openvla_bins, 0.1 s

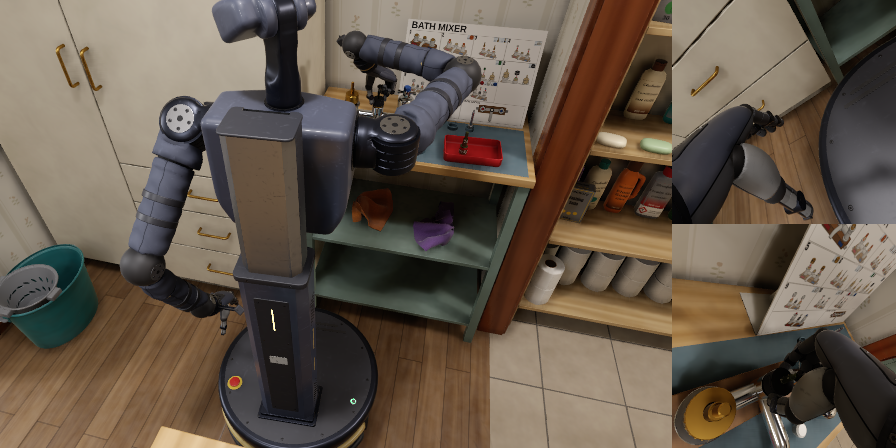R 133 -393 1452, -1 73 68, 87 -33 37, 18, tips 15 24 124, 15 71 126, 7 43 73, -10 40 66, -22 39 59. L -351 304 1519, -1 73 68, -16 67 -72, 96, tips 15 12 123, 21 -106 124, 4 -106 125, -13 -107 122, -28 -104 102. Base. Camera 1673, 1 -73 -68

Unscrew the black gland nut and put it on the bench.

128 128 128 128 111 112 6 128 130 127 128 126 128 128 128 128 128 128 128 128 128 128 128 128 128 128 128 128 255 128 128 128 128 128 128 128 128 128 128 128 128 128 128 128 128 128 128
